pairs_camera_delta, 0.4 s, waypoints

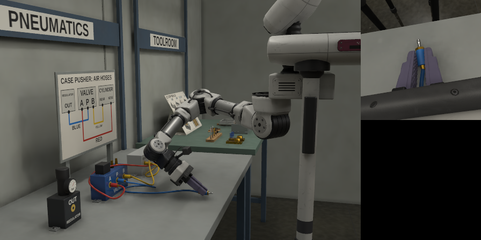R 79 248 1370, 77 64 -8, -23 14 -96, 13. Base. Camera 468, -1 -99 -14

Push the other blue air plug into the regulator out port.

position x=-16 y=-32 z=-14 rotation rx=+0.1 ry=-9.3 rz=-1.5 grip=-13
